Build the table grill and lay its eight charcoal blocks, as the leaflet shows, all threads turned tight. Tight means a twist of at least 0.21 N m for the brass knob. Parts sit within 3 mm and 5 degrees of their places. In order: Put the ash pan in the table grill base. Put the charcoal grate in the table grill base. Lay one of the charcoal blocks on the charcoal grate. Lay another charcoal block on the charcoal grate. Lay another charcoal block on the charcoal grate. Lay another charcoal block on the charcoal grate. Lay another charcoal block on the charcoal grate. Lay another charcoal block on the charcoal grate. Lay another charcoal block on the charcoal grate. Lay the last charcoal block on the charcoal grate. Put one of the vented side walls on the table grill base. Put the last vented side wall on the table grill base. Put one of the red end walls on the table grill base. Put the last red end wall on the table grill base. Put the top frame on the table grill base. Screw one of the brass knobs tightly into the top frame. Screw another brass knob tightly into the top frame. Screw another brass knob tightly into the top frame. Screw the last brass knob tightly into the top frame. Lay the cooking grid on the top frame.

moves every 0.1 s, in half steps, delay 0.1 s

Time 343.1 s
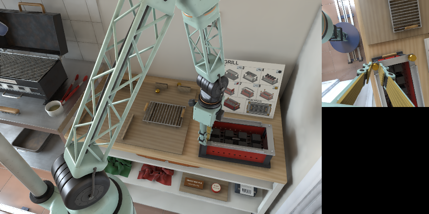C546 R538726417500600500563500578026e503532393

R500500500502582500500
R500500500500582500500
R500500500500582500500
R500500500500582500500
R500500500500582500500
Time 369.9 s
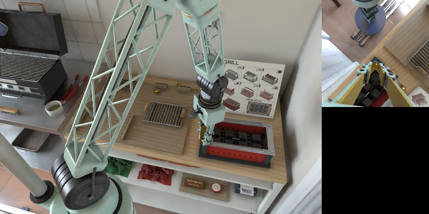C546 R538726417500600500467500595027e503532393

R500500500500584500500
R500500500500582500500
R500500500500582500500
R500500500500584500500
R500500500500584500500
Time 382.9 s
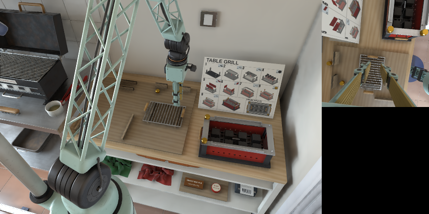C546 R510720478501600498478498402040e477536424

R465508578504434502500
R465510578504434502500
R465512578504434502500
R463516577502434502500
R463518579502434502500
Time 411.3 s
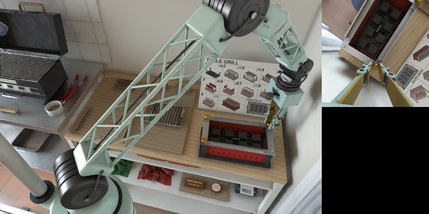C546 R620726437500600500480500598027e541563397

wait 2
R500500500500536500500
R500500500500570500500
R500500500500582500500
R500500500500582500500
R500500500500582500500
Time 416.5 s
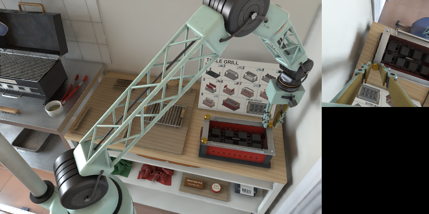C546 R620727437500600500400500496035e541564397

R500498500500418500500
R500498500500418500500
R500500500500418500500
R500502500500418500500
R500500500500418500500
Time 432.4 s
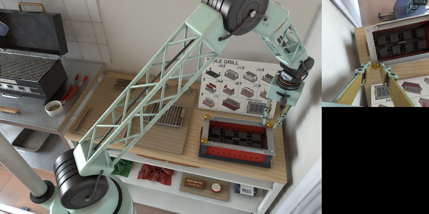C546 R619723437500600500415500553036e539562397

R441486537500460502500
R425486547500446502500
R419492551498436502500
R417494553498432502500
R419496555500432504500
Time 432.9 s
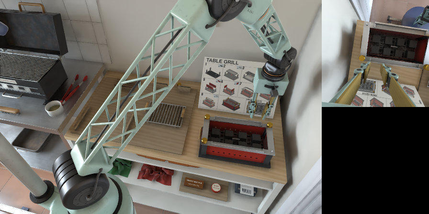C546 R604719447500600500401500516040e529554402

R421498555500432504500
R423500553502432504500
R423500555502432504500
R425502555502434504500
R423502557502434504500
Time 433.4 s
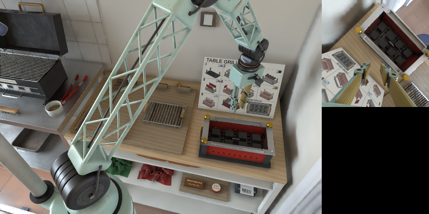C546 R583718461500600500412500453040e517550411

R425504555502434502500
R427504557502432502500
R427506559502432502500
R429506559502434502500
R429508561502434502500
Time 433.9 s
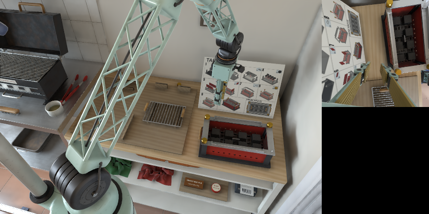C546 R562719476500600499456500410040e506548420

R429510563504434502500
R429512565504432500500
R431512567504432500500
R431512571504432500500
R431514573504434500500
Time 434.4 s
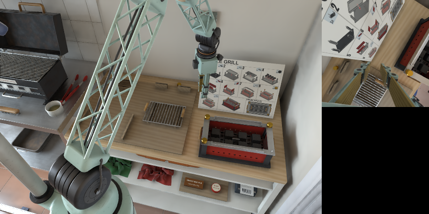C546 R543722493501600501518500402040e496549431

R431518577506434498500
R435522583506432498500
R437526591506434498500
R439530599506436496500
R445536605508440496500
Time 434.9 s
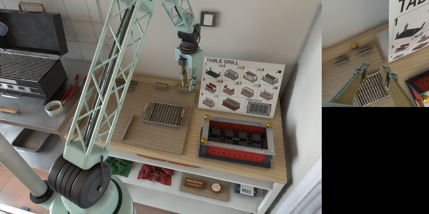C546 R525727515502600503573501432040e486554443

R454542609510448496500
R473546608510462496500
R489548602510476496500
R503544584510488498500
R511536564510496498500
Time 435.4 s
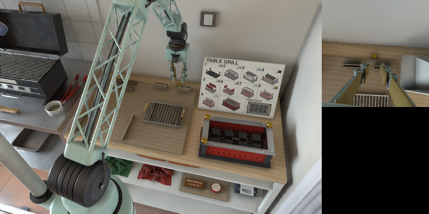C546 R515738542504600508595499468040e480569460

R511530540510500498500
R508526522
R506522508
R504516502
R502510500
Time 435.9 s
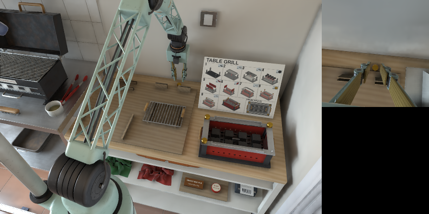C546 R517746553504599512595500470040e481578466

hold
hold
R498514492
R496526486
R498530490
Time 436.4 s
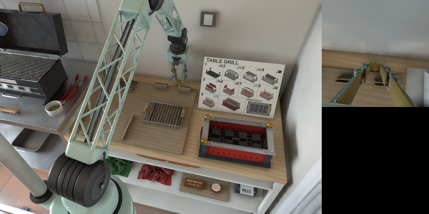C546 R517748552504599513595500470040e482578467

R500524498
R502518502
R502512502
hold
R500502500
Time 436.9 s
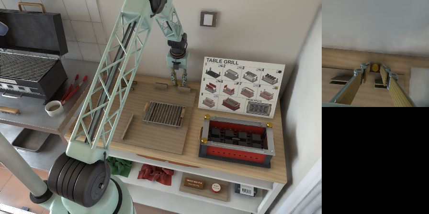C546 R517754551504599513595500470040e483582468

hold
R500500500500500500460
hold
hold
hold
hold
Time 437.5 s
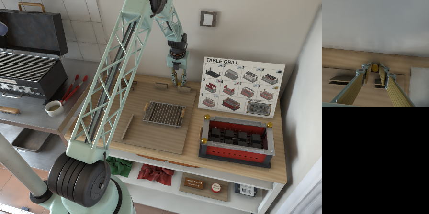C546 R517754551504599513595500470028e483582469

hold
hold
hold
R500474500502500500500
R500446498
R508412482502502500500
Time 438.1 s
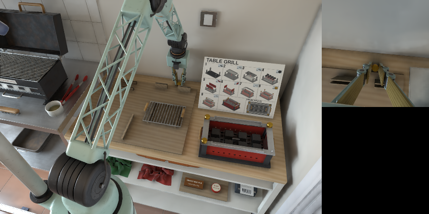C546 R517751551505599514595500470027e483581468

R518402464502502498500
R531402438502500500500
R539412419500498500500
R547430405496498502500
R551440397494498502500
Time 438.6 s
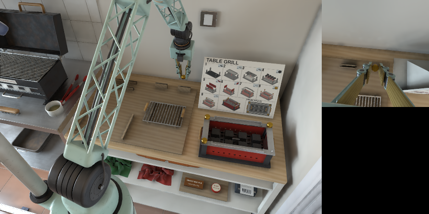C546 R524727537506598518595500470027e482560451

R555452393492496502500
R556458389
R558466389492498502500
R558470389
R560476389492500502500
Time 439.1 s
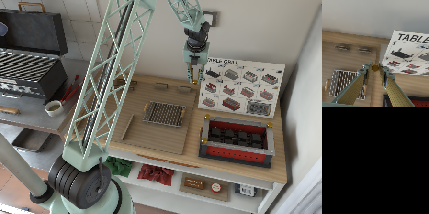C546 R538715508504599516596500472027e489546431

R560478387
R562482387494500502500
R562484385494500502500
R564488387
R564492387494502502500
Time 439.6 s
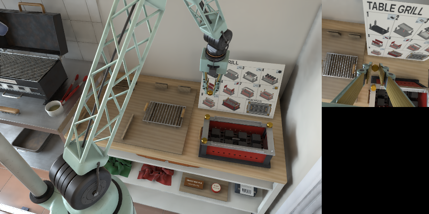C546 R554710479503599514596501473027e497538413

R568494385
R568496387494504500500
R568498387
R568500389496504500500
R572504391496504500500
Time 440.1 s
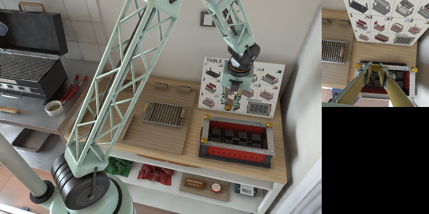C546 R572708449502599513596502471027e506535396

R574506391498506498500
R575510393
R577512395498504498500
R581518401496506498500
R583524407496506496500
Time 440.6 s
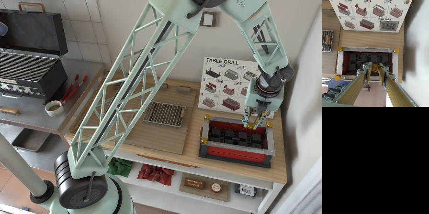C546 R592710421502599514594503467027e518537381

R581528423498506494500
R573528441
R560528465498504496500
R546526485498504496500
R530518496
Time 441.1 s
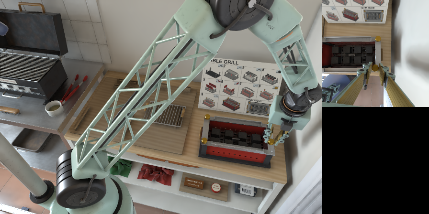C546 R610717406503599514593502463027e531545372

R518512502
R508506502
hold
hold
hold
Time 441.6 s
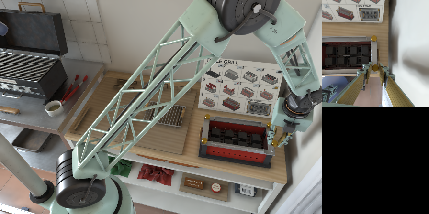C546 R614719406505599513593500463027e534547372

hold
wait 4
R496504490
R492510480498500498500
R492512478
R494512482
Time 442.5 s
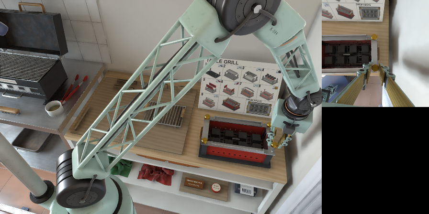C546 R613720404505599513593500463027e534547372

R496512488
R498510494
hold
hold
hold
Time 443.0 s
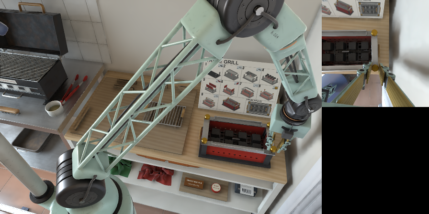C546 R612723401506599513593499463027e535548371

R500500500
R500504498
R500506498
R500506500
R500506502
R500506500
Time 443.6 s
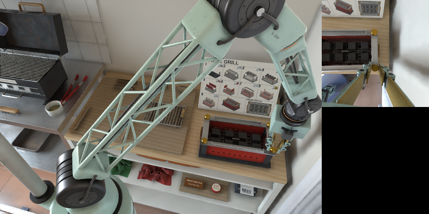C546 R612724401506599513593499463027e536548371

R500506500
R500504500
R500506500
R500506500
R500500500
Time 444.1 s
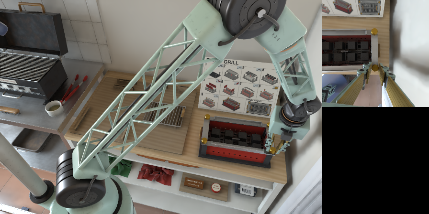C546 R612725401506599513593499463027e537549371

hold
hold
hold
hold
hold
R502500500500500500511
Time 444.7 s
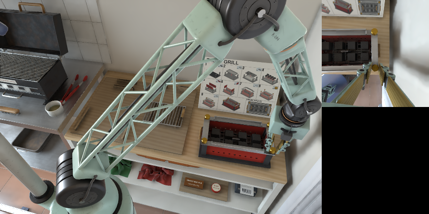C546 R612725401506599512593499463027e536549371

hold
hold
hold
hold
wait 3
R498502498490484504500
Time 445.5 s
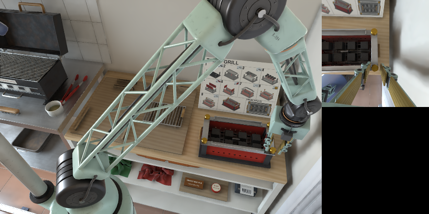C546 R612725401506599513593499463038e537549371

R498502498482468506500
R502502498482468506500
R500502496484476506462
hold
R500502502496496500500
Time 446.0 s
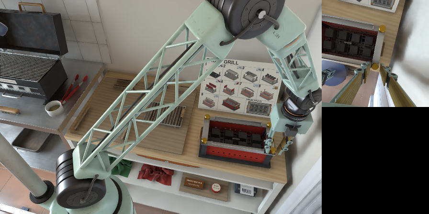C546 R612726400500600501599501484038e538552375

hold
hold
hold
hold
hold
R502500502500534500500
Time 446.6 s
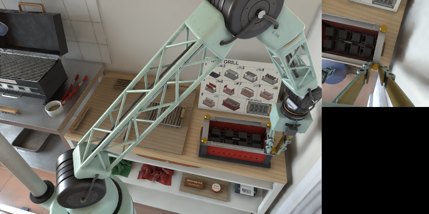C546 R612726400499600500599501484027e538552376

R502500502500568500500
R502500500500582498500
R502500500500584498500
R502500500500584500500
R502500502500584500500
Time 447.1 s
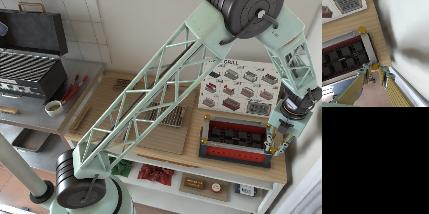C546 R611726400500600500571500429027e538552376

R502500500500584498500
R502500500500584498500
R502500500500584500500
R502500500500582500500
R502500500500582500500
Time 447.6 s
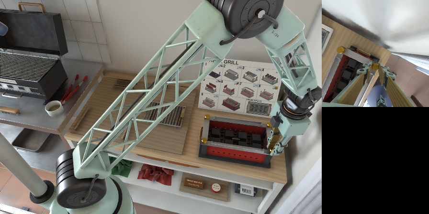C546 R611726400500600500501500400027e538552376

R502500500500584500500
R502500500500584500500
R502500500500584500500
R502500500500584500500
R502500500500584500500
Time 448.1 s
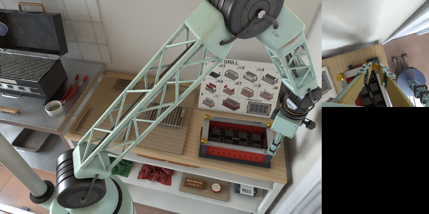C546 R611726401500600501431500427027e538552376

R502500498500584500500
R502500498500582500500
R502500498498582500500
R502500500500582500500
R502500500500584500500
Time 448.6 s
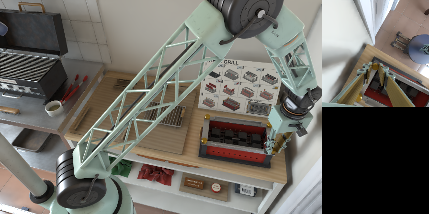C546 R612726401500600500400500496027e538552377

R502500498500584500500
R502500498500584500500
R502500498500582500500
R500500498500578500500
R500500500500562500500
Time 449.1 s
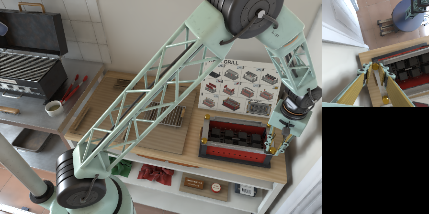C546 R612726401500600500425500566027e538552377

R500500498500542500510
R500500498500522500508
hold
hold
R500500502500494500500
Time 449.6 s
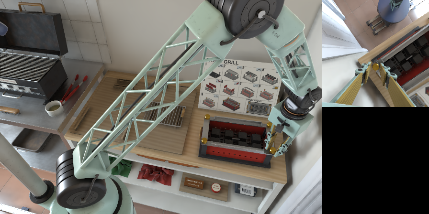C546 R612726400500600500446500584035e538552376

R500500500500466500500
R500500500500434500500
R500500500500418500500
R500500500500418500500
R500500500500418500500
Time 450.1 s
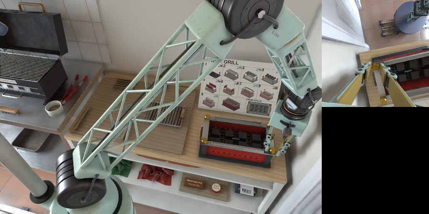C546 R612726400500600500413500549035e538552376

R500500500500416500500
R500500500500418500500
R500500500500418500500
R500500500500418500500
R500500500500416500500
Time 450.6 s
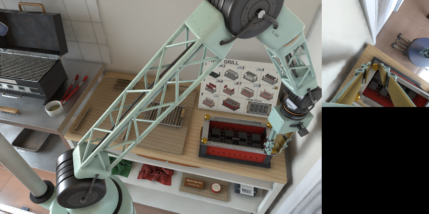C546 R612726400500600500403500474035e538552377

R500500500500418500500
R500500500500418500500
R500500500500418500500
R500500500500418500500
R500500500500418500500
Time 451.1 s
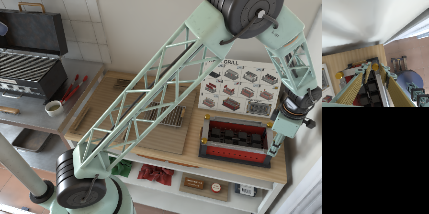C546 R612726400500600500449500414035e538552377

R500500500500416500500
R500500500500418500500
R502500500500418500500
R502500500500418500500
R500500500500418500500
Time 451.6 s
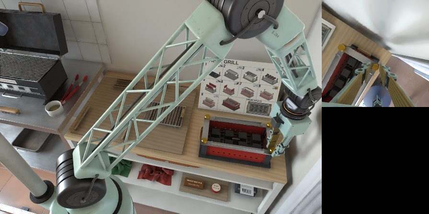C546 R612726400500600500524500403035e538552376

R498500500500418500500
R500500500500418500500
R500500500500418500500
R500500500500418500500
R500500500500418500500
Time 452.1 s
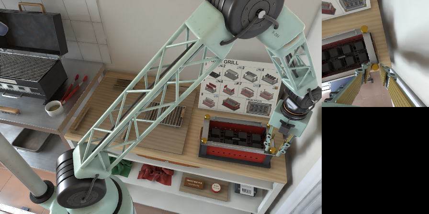C546 R612726400500600500585500447035e538552376

R500500500500418500500
R500500500500416500500
R500500500500418500500
R500500500500418500500
R500500500500418500500
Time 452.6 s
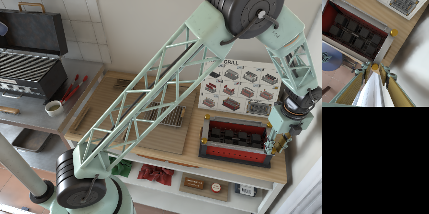C546 R612726400500600500598500522035e538552377

R500500500500418500500
R500500500500418500500
R500500500500418500500
R500500500502418500500
R500500500502418500500
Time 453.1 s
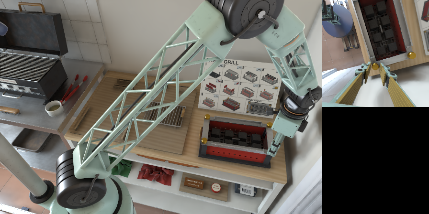C546 R612726400500600500555500584035e538552377

R500500500500418500500
R500500500500430500500
R500502500500450500500
R500500498500472500500
R500500500
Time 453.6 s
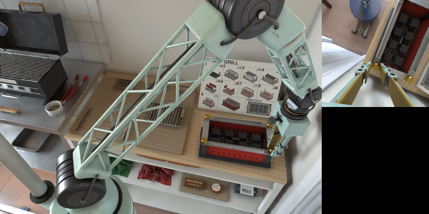C546 R612726400500600500497500600035e539552377

hold
R500500500500502500465
hold
hold
hold
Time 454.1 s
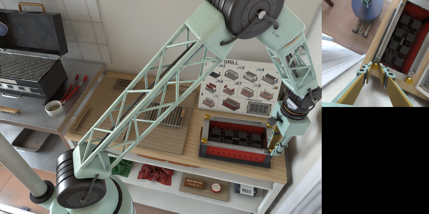C546 R612726400500600500495500600026e539552377

hold
hold
R500500500500534500500
R500500500500568500500
R500500500500582500500
R500500500500582500500
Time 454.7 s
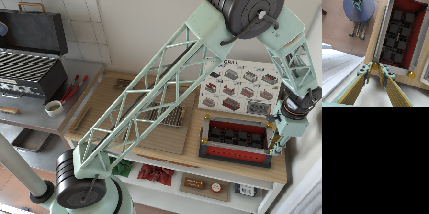C546 R612726400500600500520500598026e539552377

R500500500500582500500
R500500500500582500500
R500500500500582500500
R500500502500582500500
R500500502500582500500
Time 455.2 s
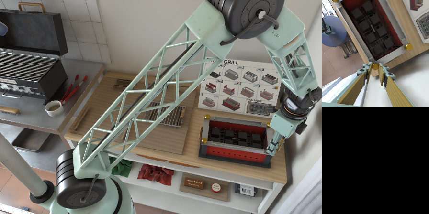C546 R612726400500600500583500556026e538552376

R500500502500582500500
R502500502500582500500
R502500502500582500500
R502500502500584500500
R502500502500582500500
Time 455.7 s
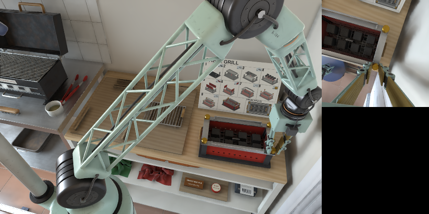C546 R612726400500600500598500483026e538552377

R502500502500582500500
R502500502500582500500
R502500502502584500500
R502500502502582500500
R502500500500582500500
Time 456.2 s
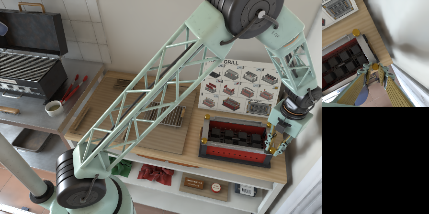C546 R611726400499600500558500419026e538552377

R504500500500582500500
R504500500500582500500
R504500500500582498500
R502500500500584498500
R502500500500584500500
